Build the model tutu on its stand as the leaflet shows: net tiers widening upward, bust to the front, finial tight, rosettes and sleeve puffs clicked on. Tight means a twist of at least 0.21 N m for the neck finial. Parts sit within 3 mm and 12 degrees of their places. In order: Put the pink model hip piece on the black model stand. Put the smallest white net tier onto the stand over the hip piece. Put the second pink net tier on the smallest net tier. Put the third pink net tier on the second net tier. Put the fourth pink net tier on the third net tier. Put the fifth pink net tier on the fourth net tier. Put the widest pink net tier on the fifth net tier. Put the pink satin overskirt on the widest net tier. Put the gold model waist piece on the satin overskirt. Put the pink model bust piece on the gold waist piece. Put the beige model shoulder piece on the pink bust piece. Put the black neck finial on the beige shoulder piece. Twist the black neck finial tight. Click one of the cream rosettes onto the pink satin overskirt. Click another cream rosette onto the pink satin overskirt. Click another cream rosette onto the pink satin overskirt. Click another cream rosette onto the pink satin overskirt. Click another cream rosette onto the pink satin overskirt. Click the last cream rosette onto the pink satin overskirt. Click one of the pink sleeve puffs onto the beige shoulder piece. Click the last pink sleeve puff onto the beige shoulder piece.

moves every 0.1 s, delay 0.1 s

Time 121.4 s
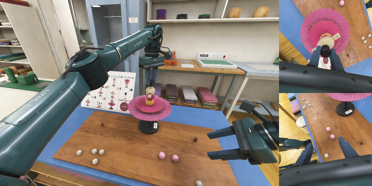C528 R557578308437571532546500589069e634536228 L515552374500600500406500466026e467521321

L500500500501554499500
L500500500501555499500
L499500500500551498500
L499499500500532499500
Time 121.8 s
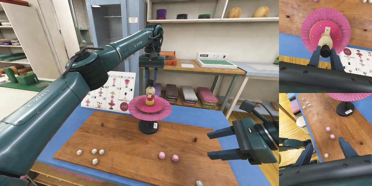C528 R557578308437571533546500589069e634536228 L515552374500600500411500545026e466521321

hold
hold
hold
L499499500500500499514
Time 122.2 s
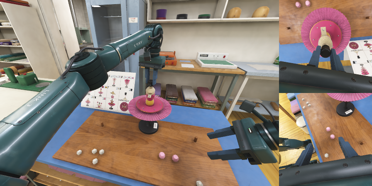C528 R557578308437571532546500589069e634536228 L515552374500600500415500553026e466521321

L499499500500500499510
hold
hold
L501500500499487501500
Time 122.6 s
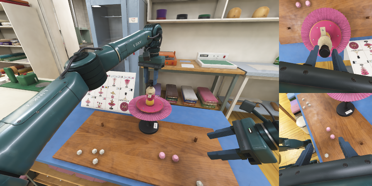C528 R557578308437571533546500589069e634536228 L514552374501600500416500554036e466521321

L501500500499465501500
L501500500500451501500
L500500500500446501500
L499500500500446500500
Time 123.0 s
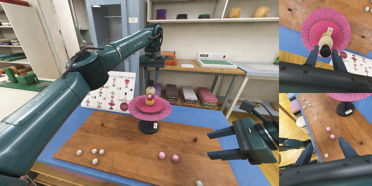C528 R557578308437571533546500589069e634536228 L515552374500600500400500490036e467521321

L500500500500446500500
L500500500499446500500
L500500500499445501500
L500500500499446501500
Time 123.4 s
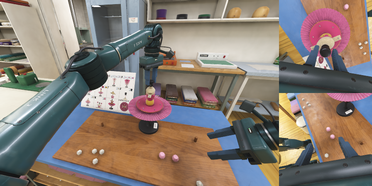C528 R557578308437571533546500589069e634536228 L515552374500600500441500420036e467521321

L500500500500446500500
L500500500500446500500
L500500500499446501500
L500500500499446501500
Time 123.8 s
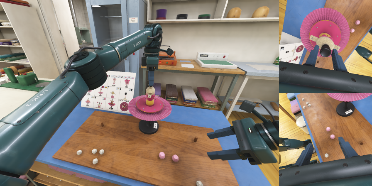C528 R557578308437571533546500589069e634536228 L515552374500600500519500402036e467520321

L500500500500446501500
L500500500500446501500
L500500500499446500500
L500500500499446500500
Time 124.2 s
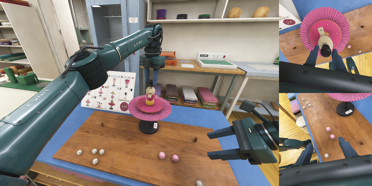C528 R557578308437571533546500589069e634536228 L515552374500600500585500448036e466520321

L500500500500446501500
L500500500500445501500
L500500500499446501500
L500500500499446501500
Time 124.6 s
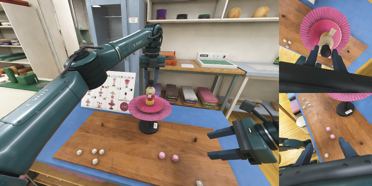C528 R557578308437571533546500589069e634536228 L515552374500600500596500528036e466520321

L500500500499445501500
L500500500500446500500
L500500500500446500500
L500500500499446501500e501496498
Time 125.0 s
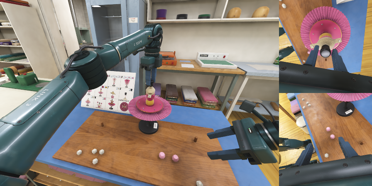C528 R557578308437571533546500589069e634536228 L515552374501600501543499590036e466520321

L500500500499446501500
L500500500499446501500
L500500500499446500500
L500500500500458500500
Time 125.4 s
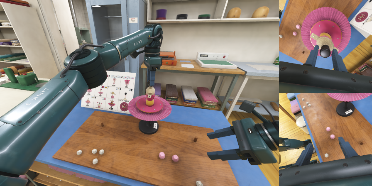C528 R557578308437571533546500589069e634536228 L515552374500600500463500593036e466519321

L500500500500480500500
hold
hold
L500500500500500500464
